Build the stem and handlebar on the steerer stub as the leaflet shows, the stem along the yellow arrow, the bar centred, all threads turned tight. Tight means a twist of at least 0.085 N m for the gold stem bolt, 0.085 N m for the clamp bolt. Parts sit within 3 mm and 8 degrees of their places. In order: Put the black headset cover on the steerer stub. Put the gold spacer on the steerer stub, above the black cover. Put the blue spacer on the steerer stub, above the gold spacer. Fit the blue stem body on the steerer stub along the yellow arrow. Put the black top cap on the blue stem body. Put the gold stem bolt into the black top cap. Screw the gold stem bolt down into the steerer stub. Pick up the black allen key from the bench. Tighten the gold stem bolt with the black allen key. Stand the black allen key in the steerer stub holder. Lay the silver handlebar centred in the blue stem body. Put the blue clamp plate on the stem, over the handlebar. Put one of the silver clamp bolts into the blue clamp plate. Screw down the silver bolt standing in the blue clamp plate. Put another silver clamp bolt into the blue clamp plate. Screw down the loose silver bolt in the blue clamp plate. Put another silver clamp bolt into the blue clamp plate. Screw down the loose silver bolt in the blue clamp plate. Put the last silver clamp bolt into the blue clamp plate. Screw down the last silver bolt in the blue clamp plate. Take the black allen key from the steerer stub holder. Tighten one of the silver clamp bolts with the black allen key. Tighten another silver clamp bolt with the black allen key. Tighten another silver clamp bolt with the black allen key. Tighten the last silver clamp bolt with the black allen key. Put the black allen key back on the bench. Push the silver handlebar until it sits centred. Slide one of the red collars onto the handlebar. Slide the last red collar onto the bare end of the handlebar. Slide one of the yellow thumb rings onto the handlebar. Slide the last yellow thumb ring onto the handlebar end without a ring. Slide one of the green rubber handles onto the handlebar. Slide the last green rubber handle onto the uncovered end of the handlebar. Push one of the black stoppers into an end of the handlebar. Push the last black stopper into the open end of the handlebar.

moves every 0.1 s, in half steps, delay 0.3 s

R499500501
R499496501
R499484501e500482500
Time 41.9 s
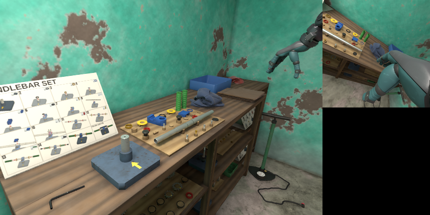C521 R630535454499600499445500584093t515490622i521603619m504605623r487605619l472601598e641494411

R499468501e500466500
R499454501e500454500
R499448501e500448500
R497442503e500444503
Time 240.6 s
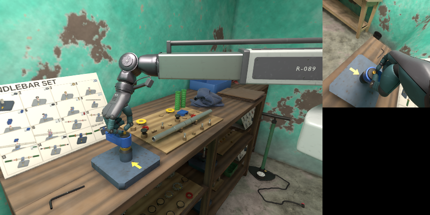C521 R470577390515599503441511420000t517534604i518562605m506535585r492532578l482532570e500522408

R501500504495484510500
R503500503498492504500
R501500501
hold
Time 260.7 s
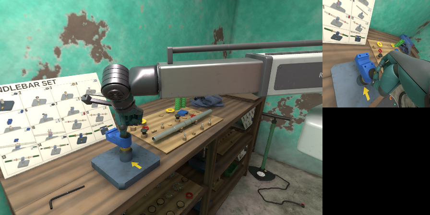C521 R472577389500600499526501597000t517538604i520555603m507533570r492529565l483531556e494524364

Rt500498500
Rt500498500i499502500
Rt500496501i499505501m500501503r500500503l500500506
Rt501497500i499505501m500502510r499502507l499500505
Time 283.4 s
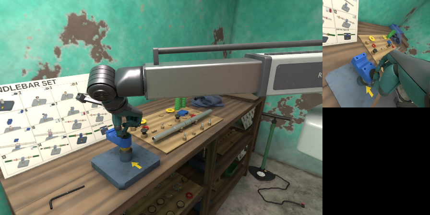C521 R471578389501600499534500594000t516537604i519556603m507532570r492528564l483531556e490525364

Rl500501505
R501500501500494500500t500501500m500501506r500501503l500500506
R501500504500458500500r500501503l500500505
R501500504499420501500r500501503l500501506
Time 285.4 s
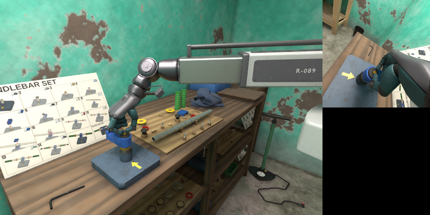C521 R470578390501600500429501430000t517534604i519562605m506536587r492532579l482532570e509525408

hold
hold
R503500500
R506500500t500501500i500498500
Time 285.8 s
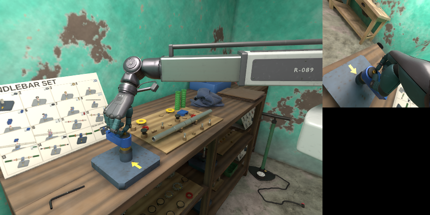C521 R469577390501600499458499409000t517534604i519562605m506536587r492532579l482532570e502525411

R506498500t500505500i500495499
hold
Ri501495499
Rt501498500i501495499
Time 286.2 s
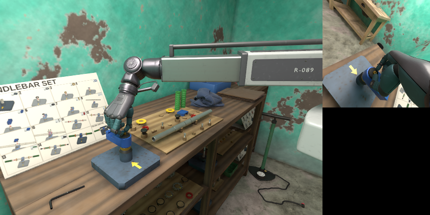C521 R470577389501600499457499410000t517536604i519560604m506536587r492532579l482532570e502525411

Ri501495499
Rt500500498i500499499m500500499r500499498l501500500
Rt500505497i500497497m500498496r500499496l501499496
R501500504500506500500l502499496
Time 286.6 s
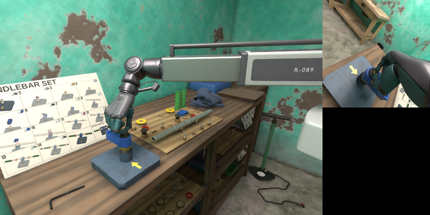C521 R470577389501600499457499409000t518536605i520554603m506536587r492532579l482532570e502525411

R501500504500542500500t500506498i501496498m500498496r500499496l502499496
R501500504500580500500i501495497m500498496r500499496l502499496
R503500503500596500500m500498496r500499496l501499496
R504500502500600500500m500499496r500499496l501499496
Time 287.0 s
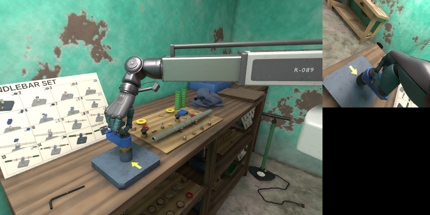C521 R470577389501600499446500416000t518538604i519555603m506534583r492531575l483531566e506525410

R503500500501600501500t502505497m500499496r500499496l500499496
R503500500501600501500m501499496r500499496
R504500499501600501500i501496498m501499496r500499496l500500498
R503500497503600500500m500499496r500499496l500501498
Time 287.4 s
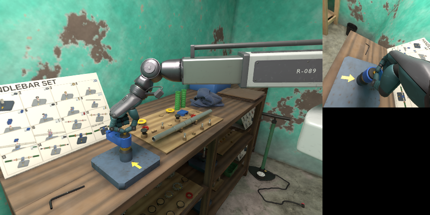C521 R470578390502600498403502475000t516538604i520554603m506533578r492529571l484530561e520524398

R502500496503600500500
R500500497503600500500m500500497r500500496
R499500496503600500500
R497500497503600500500
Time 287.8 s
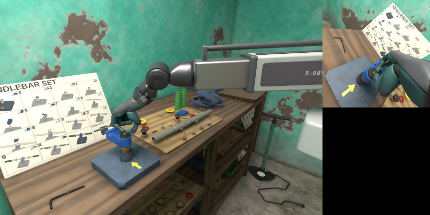C521 R472578390502600498413503548000t515538604i520555603m507531573r492528567l483530558e522524380

R497500497503600500500t505505497m500501498r500500497l501500500
R497500500501594499500
R497500500501558499500
R499500501501520499500
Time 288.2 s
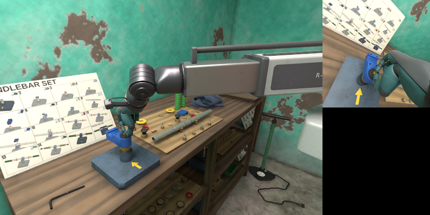C521 R472578389501600498461502592000t516538604i520555603m507532572r492528565l483531557e513524369

hold
hold
Rt501502499i500498499r500500499
Rt500499500i500499500r500500501l500500501
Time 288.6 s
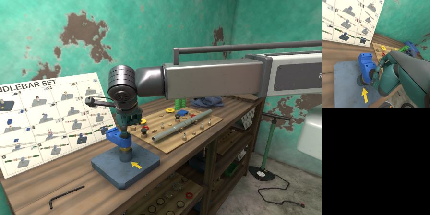C521 R472578389500600500495500600000t518538604i520555603m507532570r492528564l483531557e502525364

Ri500501500r499500500l499500500
Rt500499500r500500499l500500499
Rt500499500i500502500r500500499l501500500
Rt500498500i500503501m500500502r500500501l501500502
Rt500495500i499506501m500501508r500500503l500499505
Rt500497500m500502509r499502509l499501507
Rt500499500m499502509r499501506l500500506
Rm499503508r499501504l500502509
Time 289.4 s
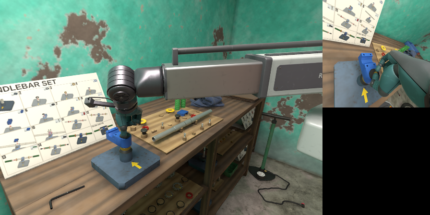C521 R472578389501600500495500600000t518535604i520558604m507533572r492528566l483530558e502525364

R500500503499478499500m499502507r500501503l500501504
R501500504499438499500m500501503r500501503l500501503
R501500507499410501500m500501502r500501503l500501502
R500498506499400501500m500501502r500501503l500501502
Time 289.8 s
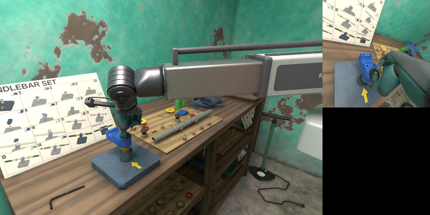C521 R471578389501600499488501599000t518534604i519562605m506536584r492530574l482531566e503525365

R500498506499400501500l500501502
R500498506497400503500l500501503
R500498506498400504500
R497498506498400504500
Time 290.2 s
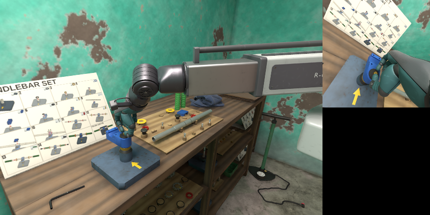C521 R471578390503600499426503567000t518534604i519562605m506536586r492531578l482532568e518524375

R496498507497400503500l500500501
R494498505496400501500
R494498503496400501500
R496498501497400503500
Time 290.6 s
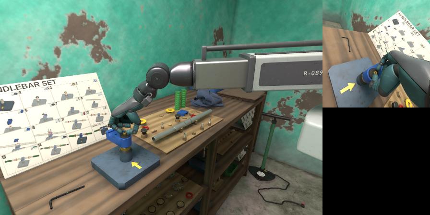C521 R471578390502600500400502498001t518534604i519562605m506537586r492531578l482533570e522525392

R494498500496400501500
R494498500497400500500
R496496501497422500500
R499496501496462498500
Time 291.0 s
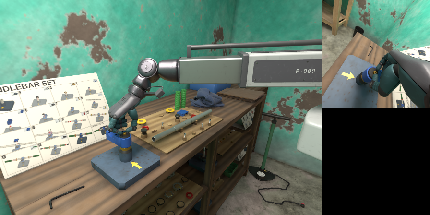C521 R470578390501600500422501437001t518534604i519562605m506537586r492531578l482532570e515525404

hold
hold
R504500502
R507500499500500500500t500502500i500498500
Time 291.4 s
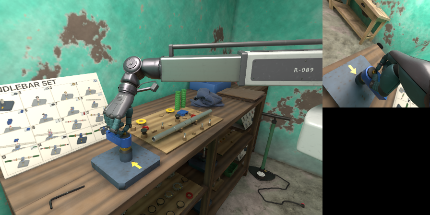C521 R469577389501600499458499409001t518534604i519562605m506537586r492531578l482532570e501525411

R506500500t500505500i500495499
hold
Ri501495499
Rt500498500i501495499
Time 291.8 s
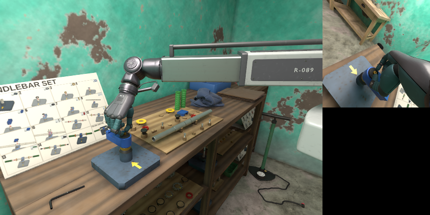C521 R470578389501600499458499409000t518535604i519560604m506537586r492531578l482532570e502525411

Ri501498499
Rt500500499i500499499m500499499r500500498l500500499
Rt500506497i500496497m500498496r500499496l501499496
R501500501500508500500l502499496
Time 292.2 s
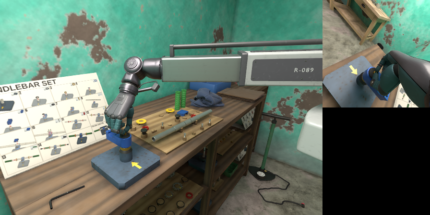C521 R470577389501600499458499409000t518537604i520555603m506537586r492531578l482532570e502525411

R501500504500546500500i501496498m500498496r500499496l502499496
R501500504501584499500m500498496r500499496l502500496
R503500503500602500500m500498496r500499496l501499496
R504500502501606501500m500499496r500499496l501499496
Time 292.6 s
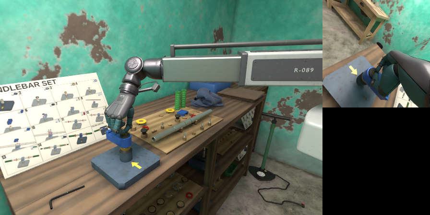C521 R470578389501600499445500417000t518538604i519555603m506535583r492530575l483531566e506525410

R504500502501606501500m500499496r500499496l500499496
R503500500501606501500t502504498m501499496r500499496
R503500497501606501500m501499496r500499496l500500498
R500500497501598501500m500499496r500499496l500501498
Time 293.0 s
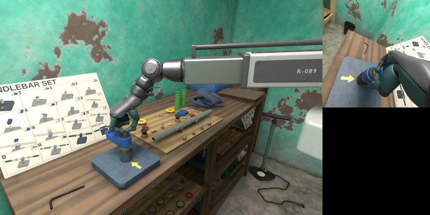C521 R471578390502600498402502480000t516538604i520555603m506533578r492529570l484530561e521524396

R499500499503562503500
Rt503504497m500500497r500500497l500501499
R497500500503504500500
hold
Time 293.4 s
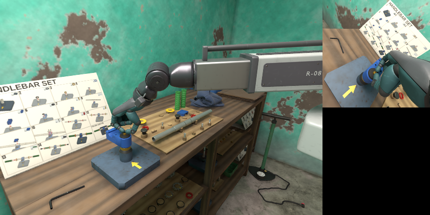C521 R471578390501600498409502542000t515538604i520554603m507532574r492528567l483531558e523524383

R497500500500500500500t504505497m500501498r500501498
Rt503503498i500497498r500500498
Rt501501499i500499499m499500500r500500499
Rt499500500i500501500m500499501r500500501
Rt499499500r500500501
Rt500498500
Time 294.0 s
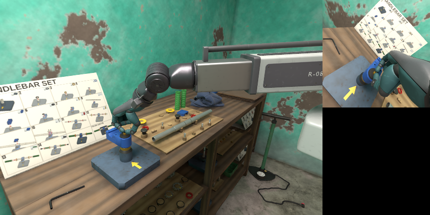C521 R471578390501600499411501546000t516538604i519555603m507533570r492528565l483531557e523525380

Rt501498501i500501501
Rt501496502i500503501
Rt501494501i499506501m500501505r500500503l500500504
Rt502494501m500502509r499501505
Rt502499499m499503510r499501505l499500508
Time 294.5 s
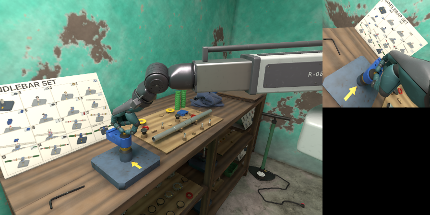C521 R471578390501600499411501546000t515536604i520555603m507532571r492528566l483531557e522525380

R500498503500492500500t501502499m499503509l500500504
R500500503499456499500t500504499m499502507r500501503l500501508
R500500506499416499500t500502499m500501503r500501503
R498498507499398501500m500501503r500501503l500501506
